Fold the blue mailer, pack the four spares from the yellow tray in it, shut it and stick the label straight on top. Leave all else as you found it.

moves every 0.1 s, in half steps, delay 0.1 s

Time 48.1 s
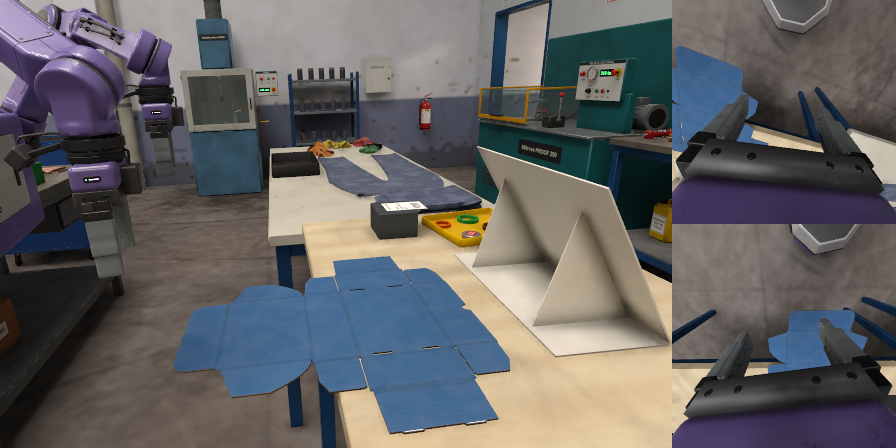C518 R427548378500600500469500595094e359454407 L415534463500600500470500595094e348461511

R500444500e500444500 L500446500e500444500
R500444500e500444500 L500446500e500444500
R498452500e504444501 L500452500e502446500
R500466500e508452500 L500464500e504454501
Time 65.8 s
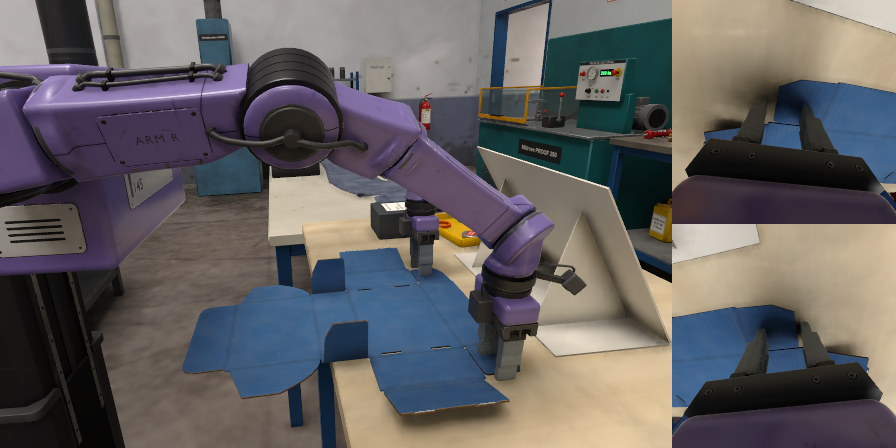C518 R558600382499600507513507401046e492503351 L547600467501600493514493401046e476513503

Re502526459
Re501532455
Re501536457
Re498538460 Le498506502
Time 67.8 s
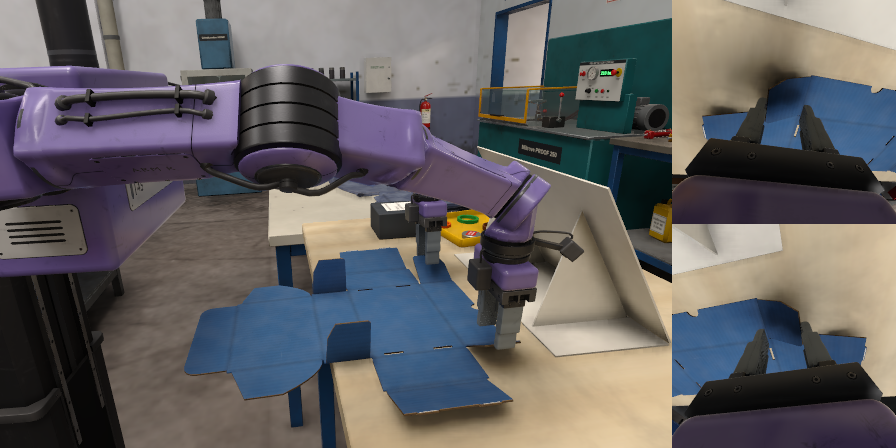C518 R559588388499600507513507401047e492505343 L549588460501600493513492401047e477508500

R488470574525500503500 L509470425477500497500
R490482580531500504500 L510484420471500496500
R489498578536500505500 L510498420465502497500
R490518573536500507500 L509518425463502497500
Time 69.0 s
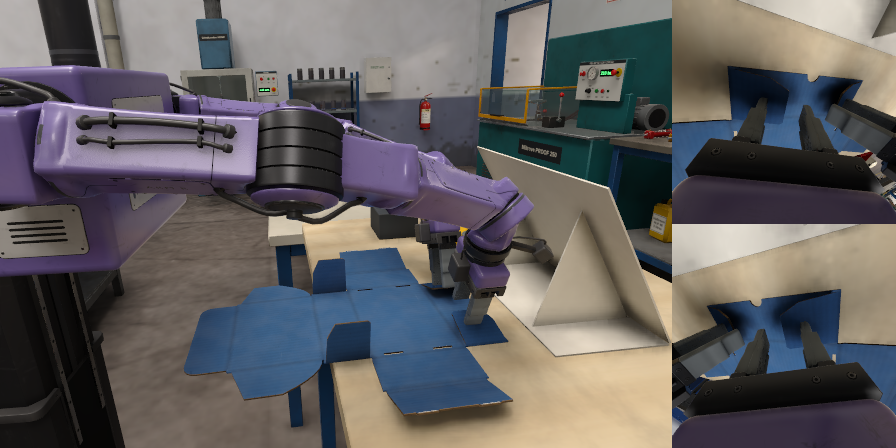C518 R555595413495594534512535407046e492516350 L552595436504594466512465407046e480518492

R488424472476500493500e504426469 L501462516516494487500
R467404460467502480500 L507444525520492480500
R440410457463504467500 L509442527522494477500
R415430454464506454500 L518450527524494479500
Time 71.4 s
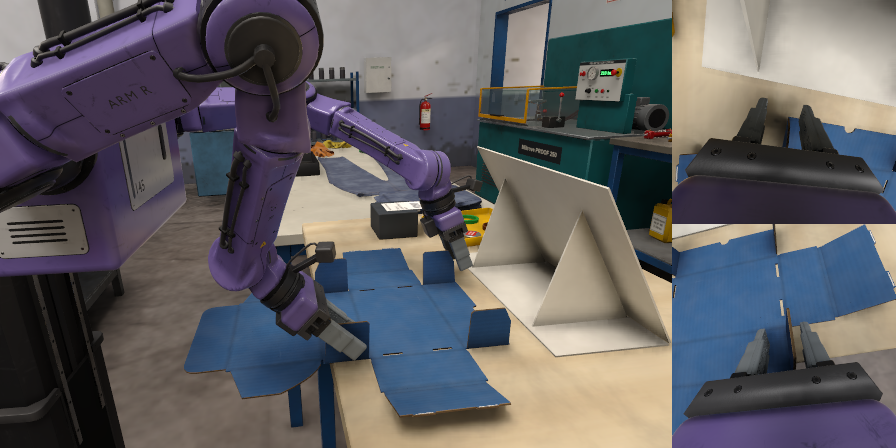C518 R507593389571570509513500401039e487485341 L566590456537593505513500401039e479507494

hold
R500500500500500500493 L500500500500500500493
hold
R498500500500500500493 L500500500500500500493
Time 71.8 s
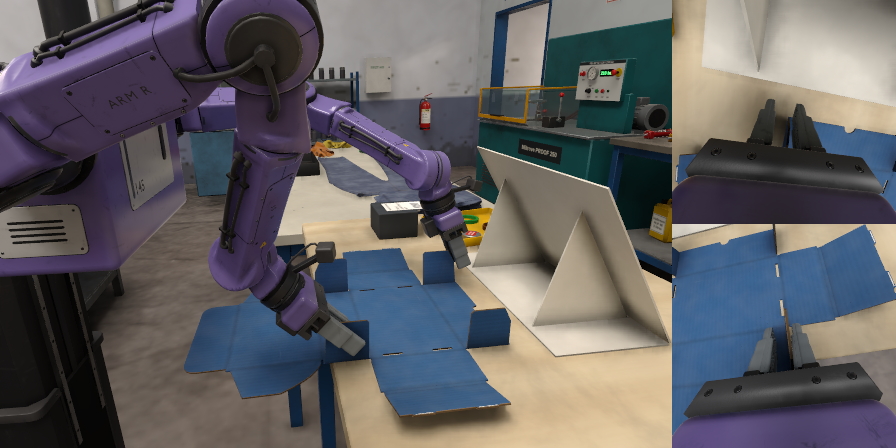C518 R507593389571570509513500401025e487485341 L566590456537593505513500401027e479507494

hold
R498500500500500500493 L500500500500500500493
hold
R500498500500500500496 L500500500500500500495
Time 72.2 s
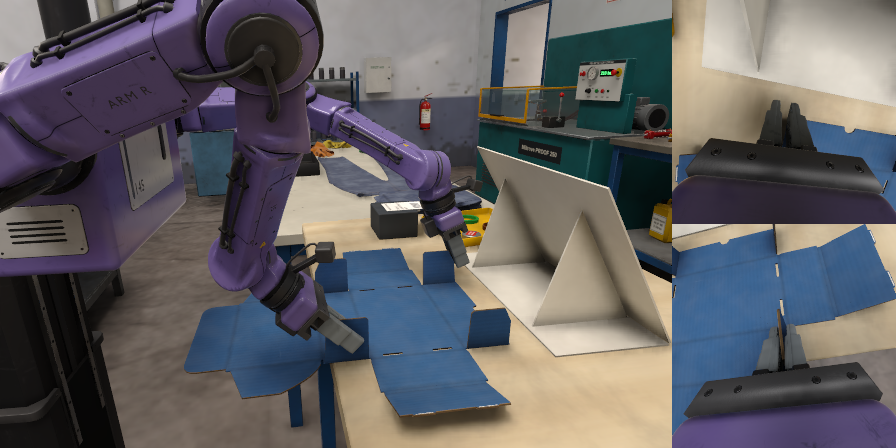C518 R507593389571570509513500401011e487485341 L566590456537593505513500401013e479507494

hold
R500498500500500500497 L500500500500500500497
R500500500
L499500496
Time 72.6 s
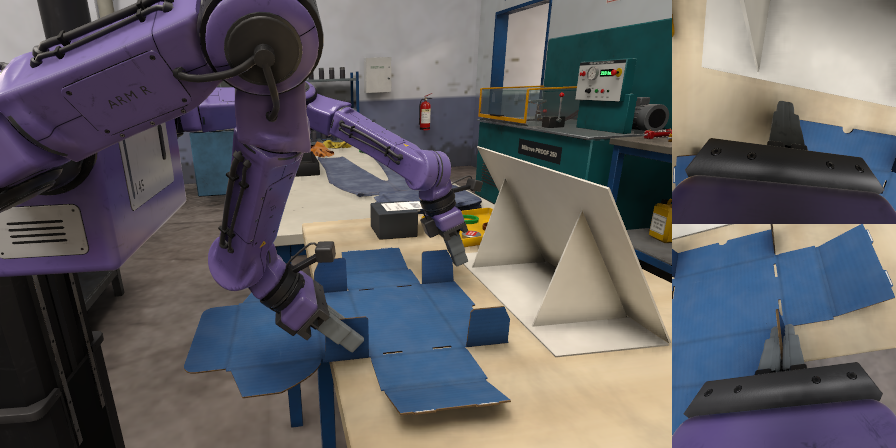C518 R507592389571570509513500401006e487485341 L566590456537593505513500401000e479507494

L504500491500502500500
L504500487
L498500488
L488496492500502502500
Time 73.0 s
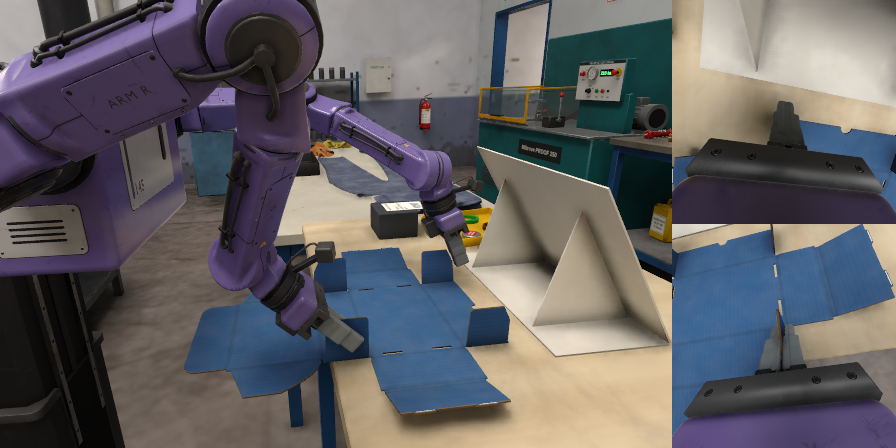C518 R507593389571570509513500401006e487485341 L567590455537593504512500401000e480508493

L479486496501502504500
L475476497500502508500
L471466496498500511500
L464464495497500515500
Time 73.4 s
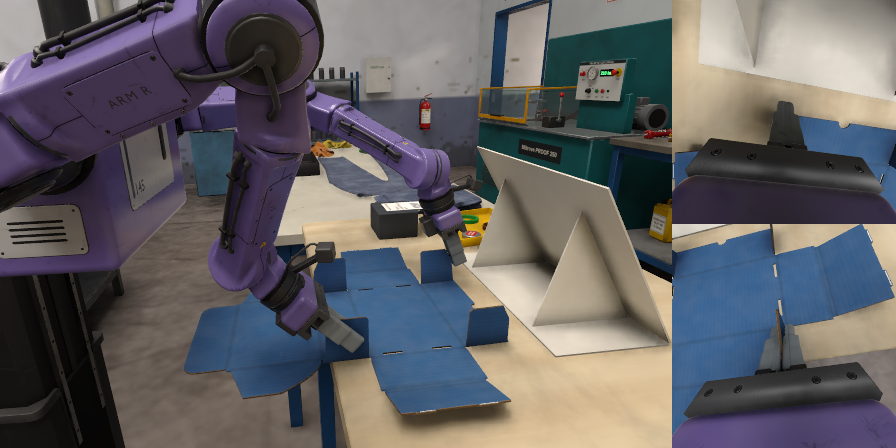C518 R507593389571570509513500401006e487485341 L564588454535594504511500401000e479505495

L458462494497500517500
L450466494498500519500
L443470491498500521500e488480521
L437478492498500521500
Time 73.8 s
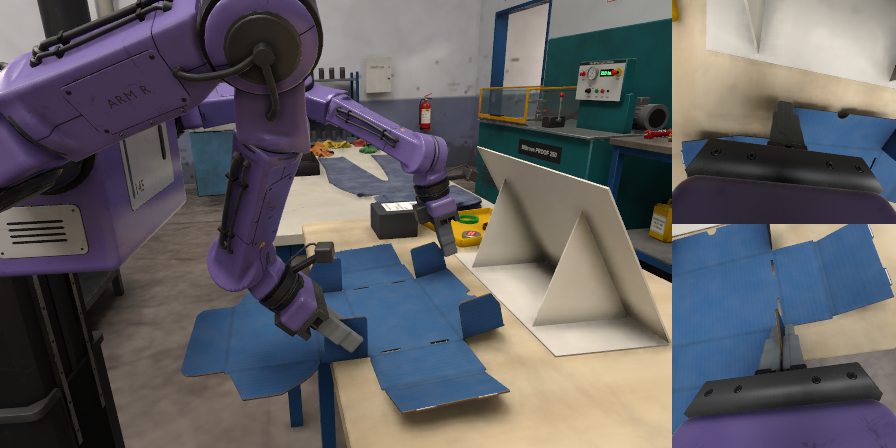C518 R506593389571570511515500401007e487484341 L557582454527596503511500401000e478500498

L433486491498500521500
L435496493498500521500
L439508492498500521500
L450514494498500519500
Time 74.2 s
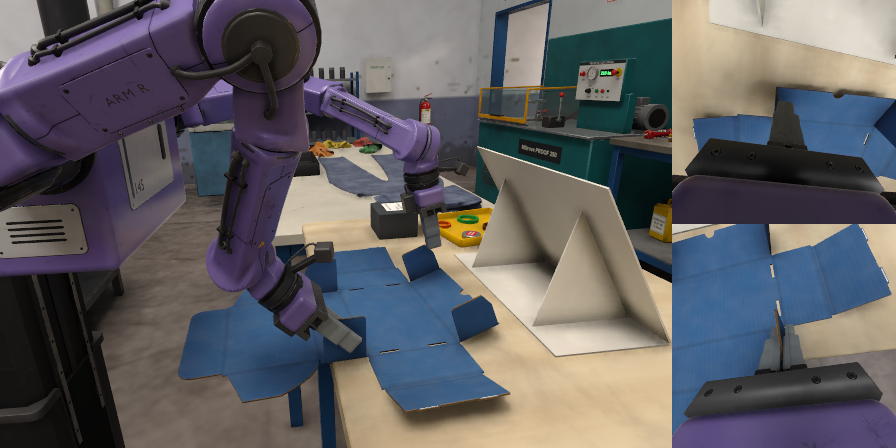C518 R506593389570570511516500401007e487484341 L548578452518598502512500401000e476497501

L465520497
hold
hold
hold
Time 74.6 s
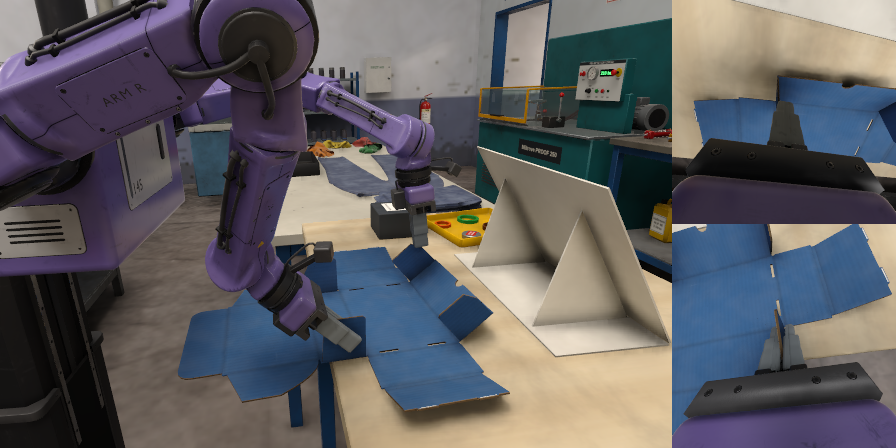C518 R506592389571570511516500401007e487484341 L543578451512599502511500401000e475497501

hold
L541508512500492492500
L578498521503484483500e510512480
L584496540504484479500
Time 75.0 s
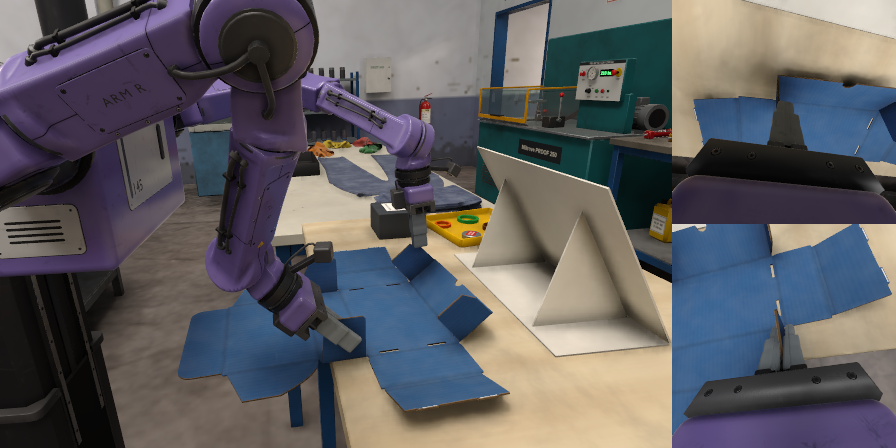C518 R506593389571570511516500401007e487484340 L545578452513599502513500401000e476497500

L559498549504490479500
L525498544
hold
L500498510
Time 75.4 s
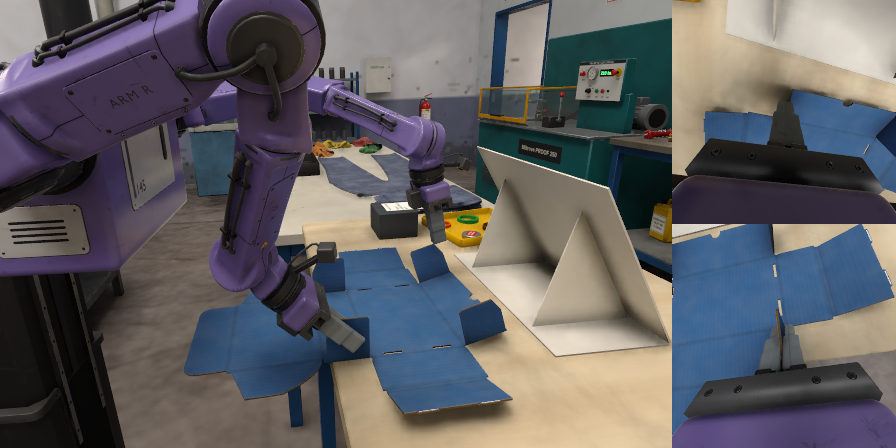C518 R507593389571570510514500401006e487485341 L554578459523597504519500402000e476498502

hold
hold
hold
hold
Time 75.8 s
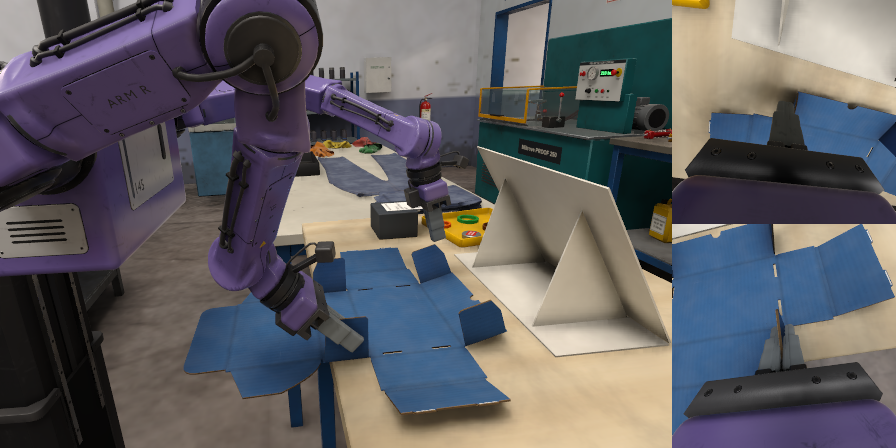C518 R507593389571570509513500401006e487485341 L554578459523597505519500402000e476498502

L527506492501504496500
L552514483500508492500
L559534478502510487500
L542548477501510485500
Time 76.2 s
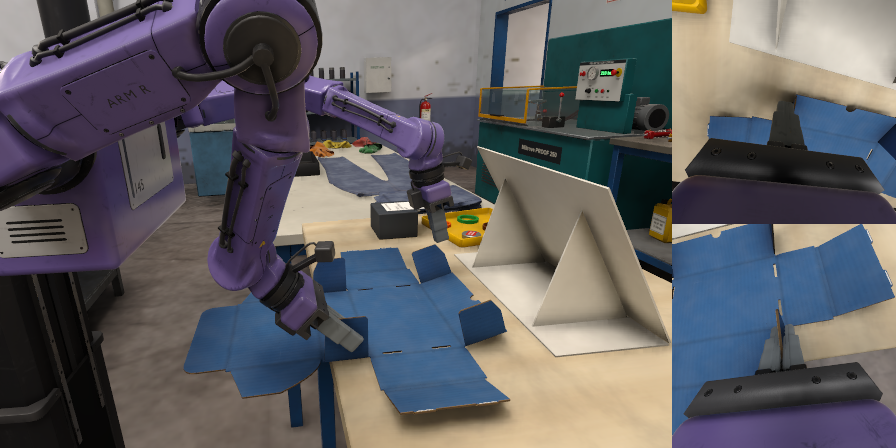C518 R507592389571570509513500401006e487485341 L559579458526597504516500401000e478500497

L515546485
L492530491e499516506
L475506499500498500500
L462492502499496504500
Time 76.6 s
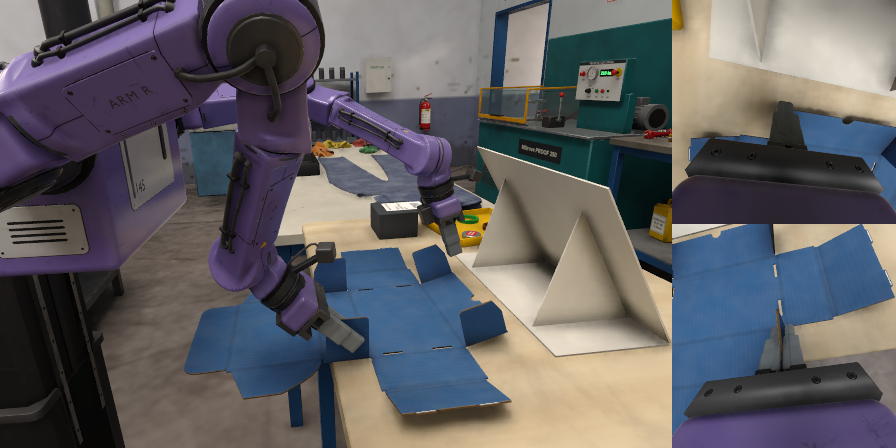C518 R507593389571570509513500401006e487485341 L562585455531595504513500401000e478503497

L454482503500496508500
L447478502498496513500
L443478499497496517500
L445482499497496517500
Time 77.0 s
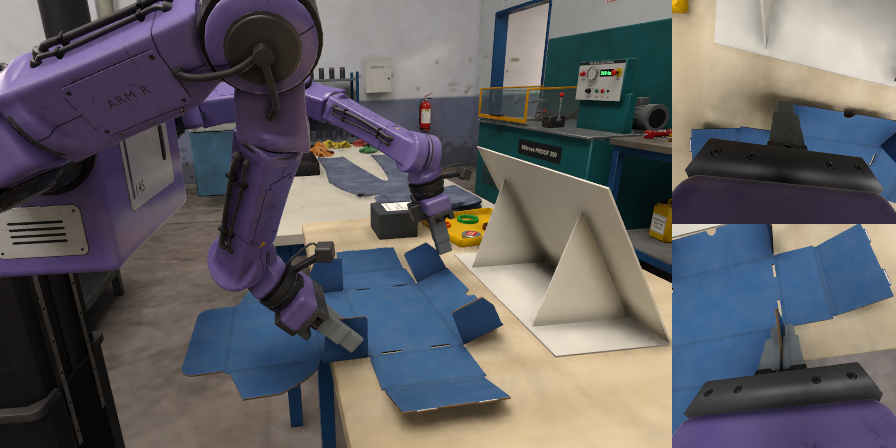C518 R506593389571570510514500401007e487484341 L555582456527596504515500401000e476499501

L457490499
L475498499500500508500
hold
hold
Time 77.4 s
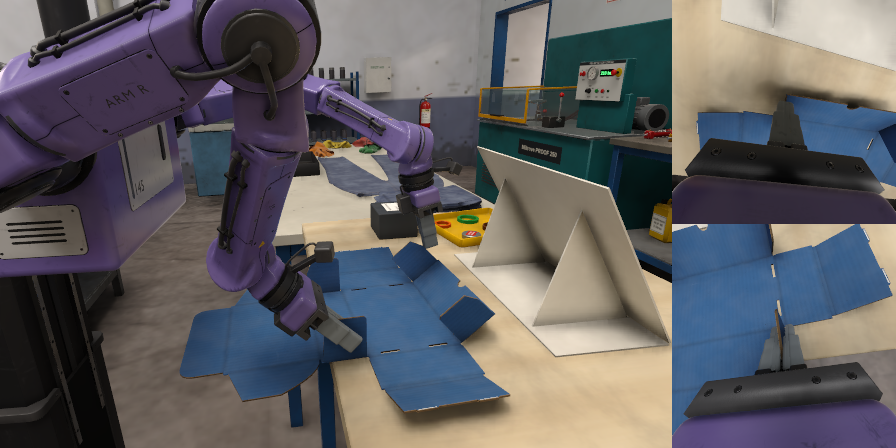C518 R506593389571570511515500401007e487484341 L549580456522598503516500401000e475497502

hold
L477502498499498506500
L459500500498496509500
L446500497496496513500e488492521
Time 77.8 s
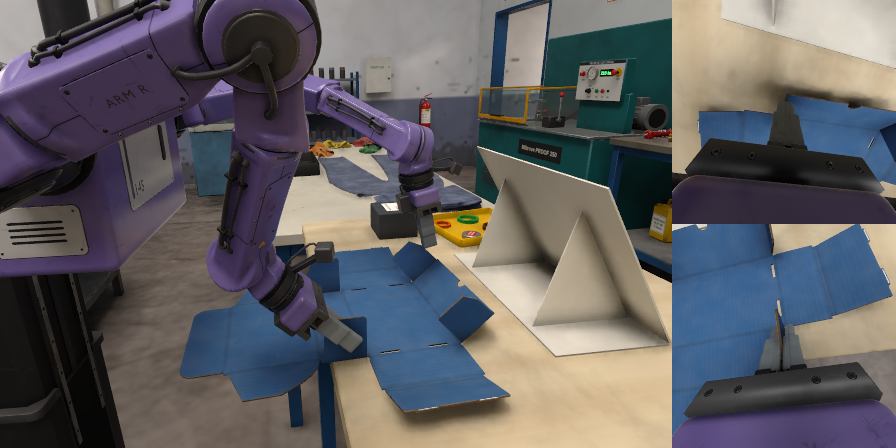C518 R506593389571570511515500401007e487484341 L548579456521598504516500401000e474496503

L446506497497498515500e489498518
L454512493497500515500e498506509
L465516491499502515500
L478514492
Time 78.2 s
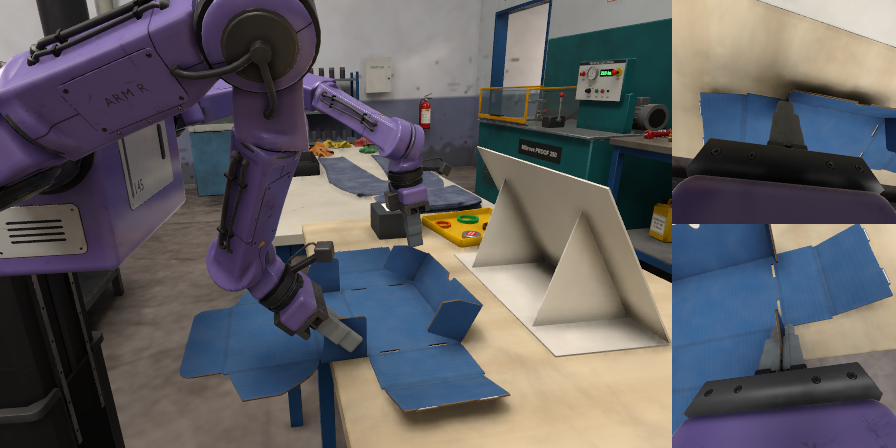C518 R506593389571570511515500401007e487484341 L540579455514599502518500402000e473496506

hold
L496510499499500504500
hold
hold
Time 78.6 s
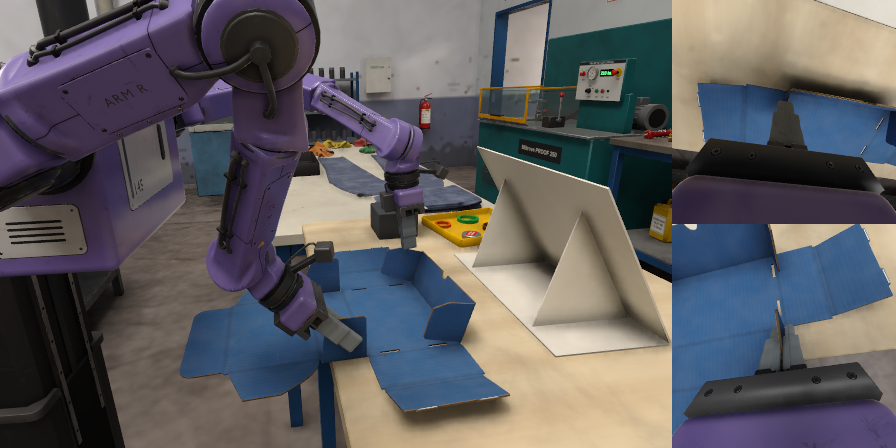C518 R506593389571570511515500401007e487484341 L538580454511599502517500401000e473496505

hold
L488516500499500504500
L477522497499500506500
L466528495500500508500
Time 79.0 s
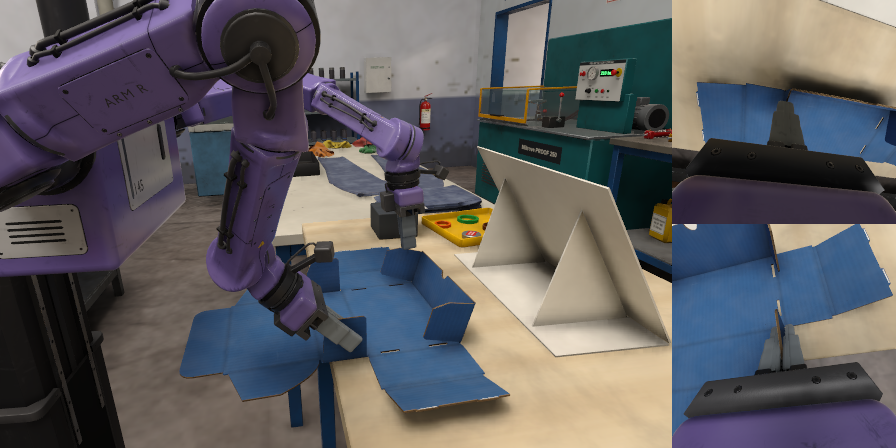C518 R506592389571570511515500401007e487484341 L537580454510600501517500401000e473496506

R506500499500504502500 L466530495
R508500500498500513500 L477522497
R513498502495498527500 L490512500
R517496503490498549500
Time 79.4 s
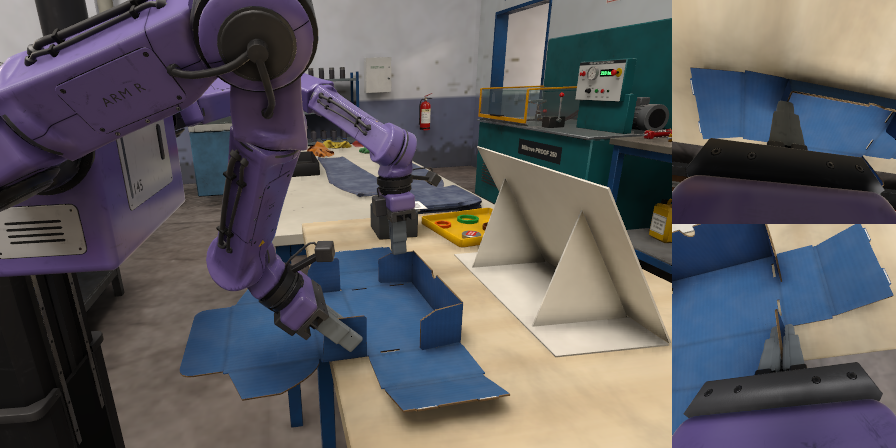C518 R506592389569572511516500401007e486482339 L532582453507600501517500401000e473496506

R519494502486500564500e458414513
R519494504488502570500e456418535
R522494508491502565500e467442539
R525494511494504560500e492484510
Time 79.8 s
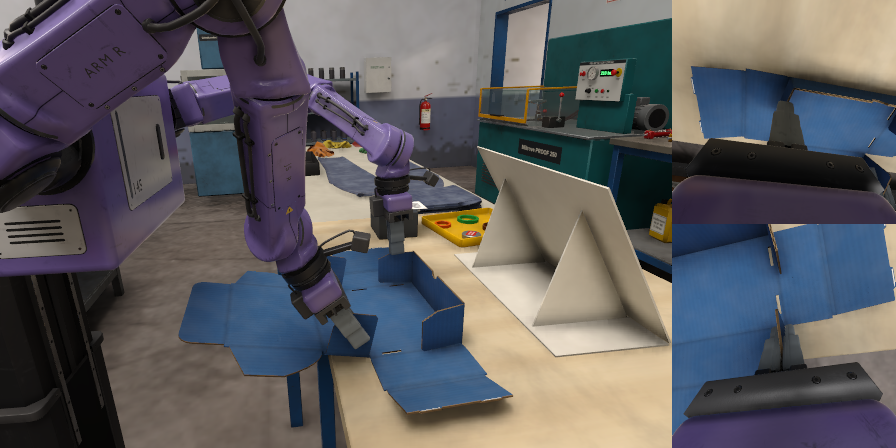C518 R509592389542591505518498402007e480469343 L531582453507600501517500401000e472496507

R529498512493504565500e522544459
R531500510489504576500e545594440
R526506507487502588500
R524508505486502593500
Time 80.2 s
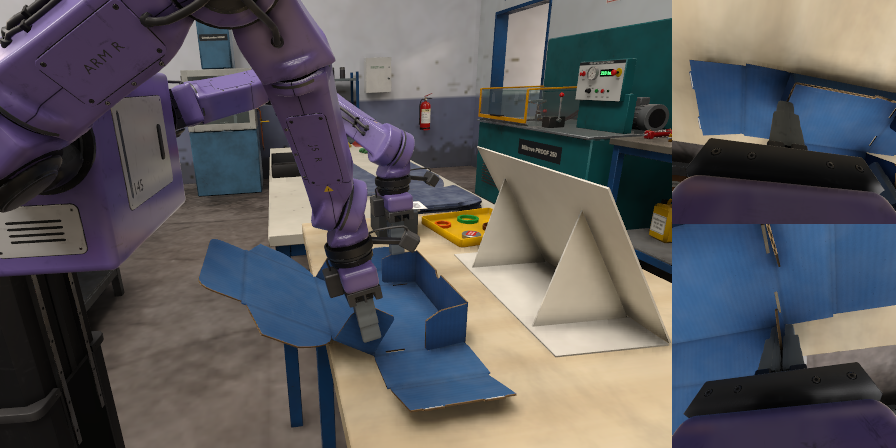C518 R514591390509600500517498401007e484479336 L531582453506600501517500401000e472496507

R520512506486500593500
R518516507487500586500
R516520507489500578500
R513522505489500567500
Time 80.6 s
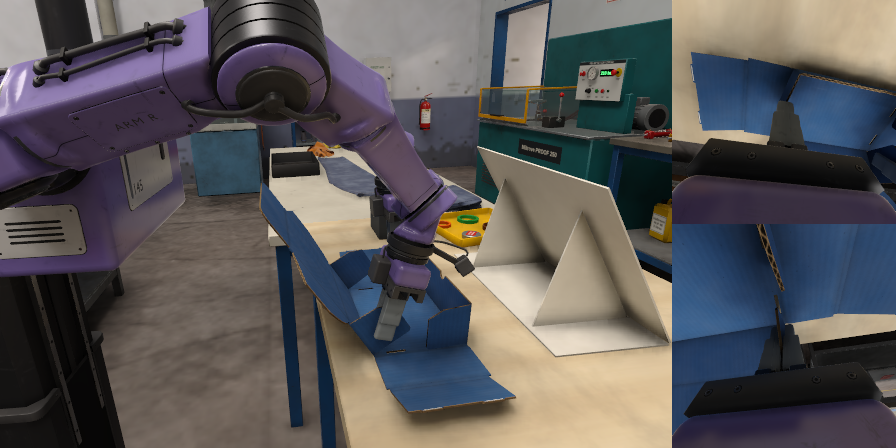C518 R517592391461592493517499401007e491499345 L531582453507600501517500401000e472495507

R511522504490500553500
R507520503494500540500
R504518501497498525500 L504494501
R500514500 L504476501
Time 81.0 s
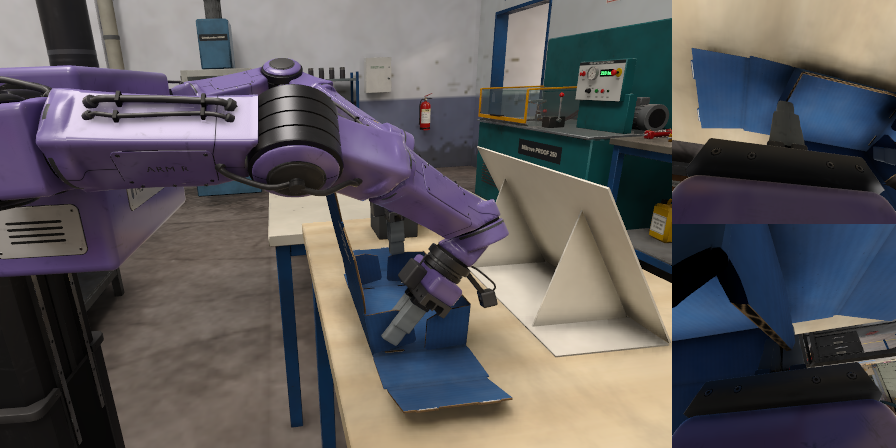C518 R519593392435575489516500401007e491516359 L531582453507600501517500401000e472495507

L504470499
L502476500
hold
hold
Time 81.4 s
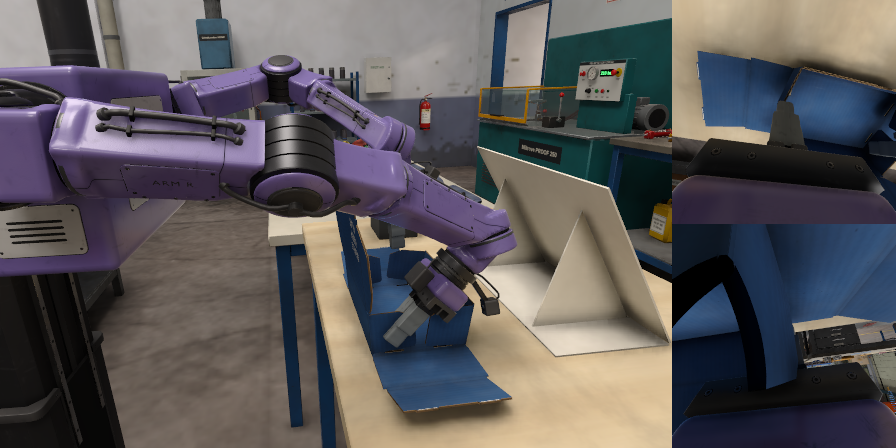C518 R519594392433573489517501401006e490518360 L531578453507600501517500401000e472493507

hold
L502500500
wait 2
R500512500
R502514500
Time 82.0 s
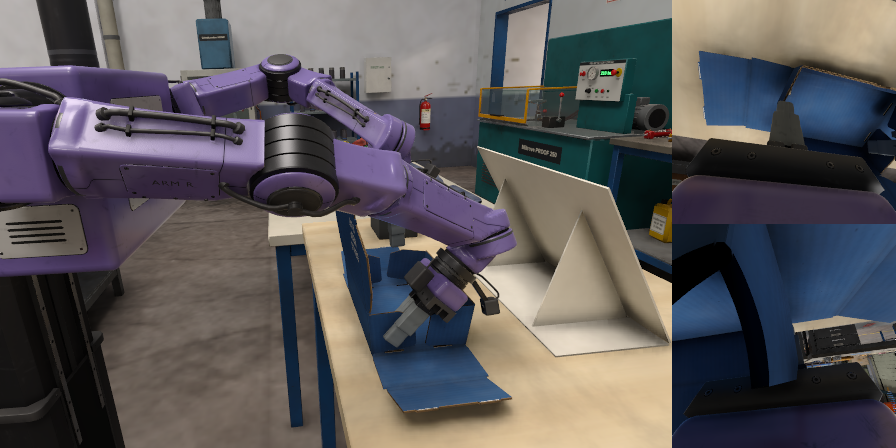C518 R519594392433573489517500402006e490518360 L532578453507600501517500401000e472493507

R504518499
R506520501
hold
hold
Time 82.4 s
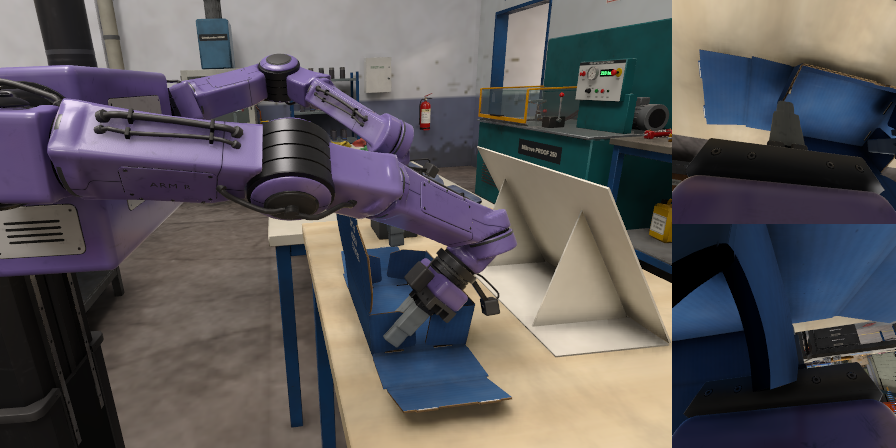C518 R519594392433573488517500402007e490520362 L531578453507600501517500401000e472493507

hold
hold
R502512500 L533508502500504492500e504512499
R500504498 L556510503501508485500
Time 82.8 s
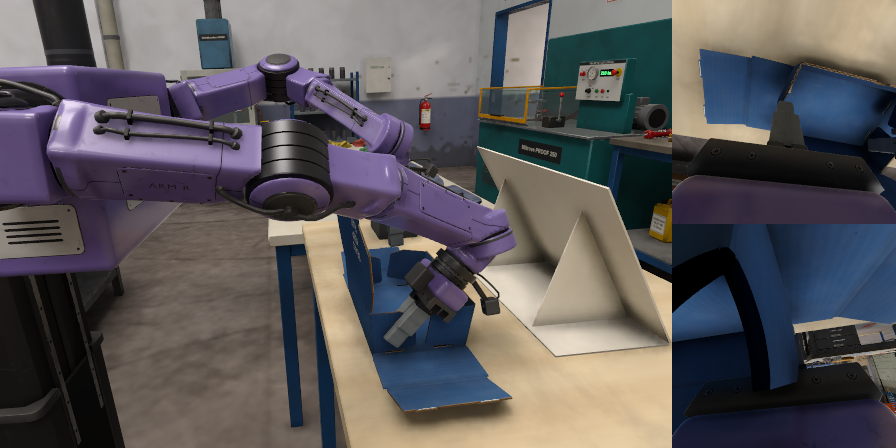C518 R519594392433573488517500402006e490520362 L531578453507600501517500401000e472493507

R500500498 L554518503501508485500
R498496498 L533522502
L506522501
L489522498
